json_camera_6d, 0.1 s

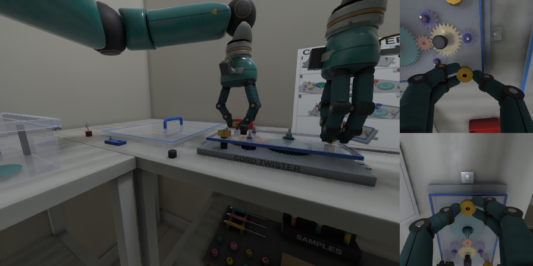R 225 -4 243, 0 98 21, -42 19 -89, 15, tips 0 -16 145, 12 16 147, -12 16 146. L 95 -30 367, 2 98 19, -79 -10 60, 17, tips 0 17 145, 12 -17 146, -12 -16 146. Base. Head 28 12. Camera 102, 0 -98 -21
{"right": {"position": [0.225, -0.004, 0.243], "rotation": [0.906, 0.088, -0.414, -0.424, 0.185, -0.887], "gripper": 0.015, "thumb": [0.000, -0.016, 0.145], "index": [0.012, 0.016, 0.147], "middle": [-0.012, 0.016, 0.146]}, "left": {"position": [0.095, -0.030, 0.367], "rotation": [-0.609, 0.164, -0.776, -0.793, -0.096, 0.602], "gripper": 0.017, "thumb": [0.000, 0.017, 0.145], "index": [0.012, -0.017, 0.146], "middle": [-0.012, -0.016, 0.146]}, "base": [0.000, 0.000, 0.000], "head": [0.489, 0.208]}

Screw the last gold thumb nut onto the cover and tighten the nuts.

{"right": {"position": [0.225, -0.005, 0.243], "rotation": [0.580, 0.175, -0.796, -0.815, 0.113, -0.569], "gripper": 0.001, "thumb": [0.000, -0.006, 0.141], "index": [0.012, 0.007, 0.144], "middle": [-0.012, 0.009, 0.144]}, "left": {"position": [0.096, -0.029, 0.368], "rotation": [-0.891, 0.094, -0.444, -0.454, -0.154, 0.878], "gripper": 0.002, "thumb": [0.000, 0.007, 0.142], "index": [0.012, -0.010, 0.143], "middle": [-0.012, -0.008, 0.144]}, "base": [0.000, 0.000, 0.000], "head": [0.489, 0.208]}
